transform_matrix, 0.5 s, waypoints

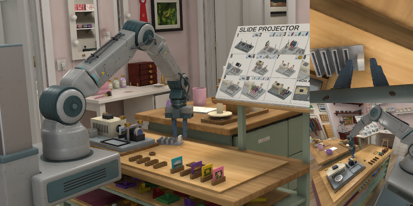R 670 29 50, 0 0 -100, 35 -94 0, 31. Base. Camera -792 -1128 505, 74 65 -17, 65 -76 -5
matrix: 0.936 0.353 -0.002 0.670 0.353 -0.936 -0.002 0.029 -0.002 0.001 -1.000 0.050; gripper: 0.031
base: 0.000 0.000 0.000

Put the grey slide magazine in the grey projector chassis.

matrix: 0.936 0.353 0.000 0.670 0.353 -0.936 -0.002 0.029 -0.001 0.001 -1.000 0.047; gripper: 0.000
